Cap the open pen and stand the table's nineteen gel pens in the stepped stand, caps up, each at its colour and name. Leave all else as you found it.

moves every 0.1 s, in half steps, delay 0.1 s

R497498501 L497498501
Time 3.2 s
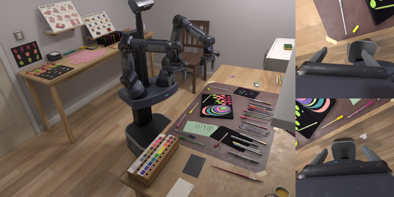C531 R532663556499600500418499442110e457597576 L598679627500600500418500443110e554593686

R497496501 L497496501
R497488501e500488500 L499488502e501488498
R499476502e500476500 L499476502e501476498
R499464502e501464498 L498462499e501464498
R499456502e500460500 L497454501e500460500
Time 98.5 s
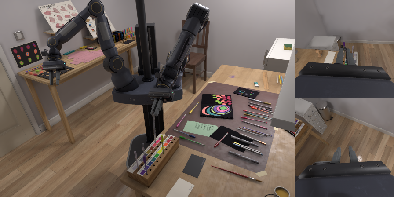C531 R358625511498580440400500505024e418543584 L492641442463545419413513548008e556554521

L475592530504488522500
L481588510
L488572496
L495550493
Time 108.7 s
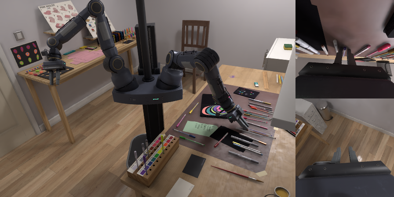C531 R358625511497580440400500505024e418542584 L622707486557570458559500580013e559598485

L495500504500500500487
hold
hold
hold
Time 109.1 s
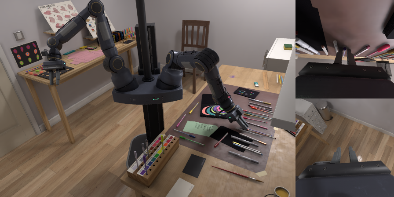C531 R358625511497580440400500505024e418542584 L622707486557570458559500580012e559598485

hold
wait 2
L499490502
L499478502
L501462503e500456518
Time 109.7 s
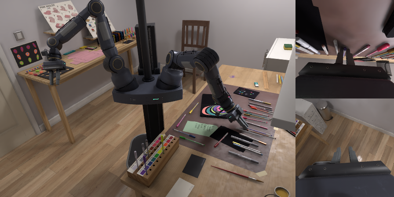C531 R358625511497580440400500505024e418542584 L622706486557570458559500580008e559598485

L501452503
L499466502
L499484502
hold
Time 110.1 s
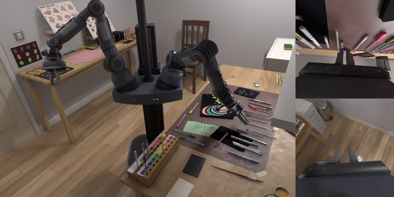C531 R358625511497580440400500505024e419543584 L622699486557570458559500580008e558589489

hold
L482478491502496510500
L464456479504494522500
L446438470509492531500
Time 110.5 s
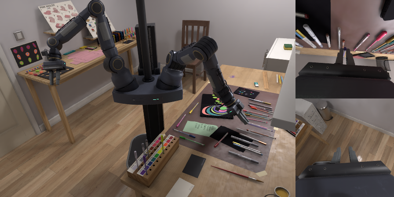C531 R358625511497580440400500505024e418543584 L620696485555573459558502581008e558586490

L439432466511492535500
L432432462510490537500
L428432461509490539500
L426438460512490538500
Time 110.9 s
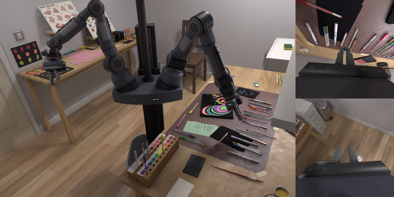C531 R358625511497580440400500505024e418543584 L606683477537587468551510586008e557562510

L422440455512490538500e531464575
L416448454511490540500e522482545
L413454455511492540500e513494523
L411460454511492540500e507502504
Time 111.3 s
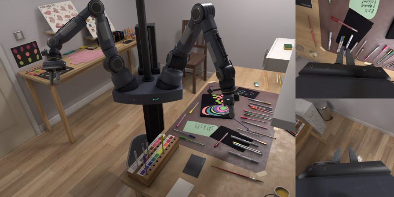C531 R358625511497580440400500505024e418542584 L590671468514596477541516590008e562554526

L409466450511490540500
L407472450509490539500
L407478450509490539500
L407482450509490539500
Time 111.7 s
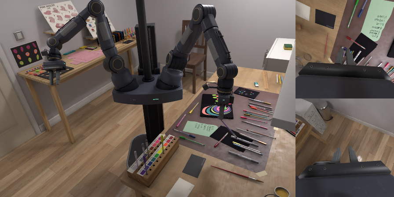C531 R358625511497580440400500505024e418543584 L571664457488598484530519594008e563555524

L405486449509490539500
L407488450509490539500
L403488448511490540500
L407488450510490537500
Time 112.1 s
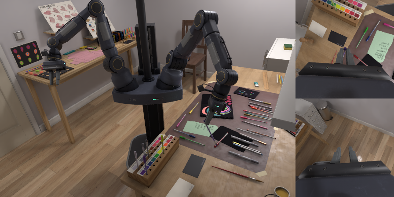C531 R358625511497580440400500505024e418543584 L553661447465593489519518596008e564561516

L402488450509490539500
L404488450509490539500
L403488448509490539500e493546449
L405490449509490539500e488550449
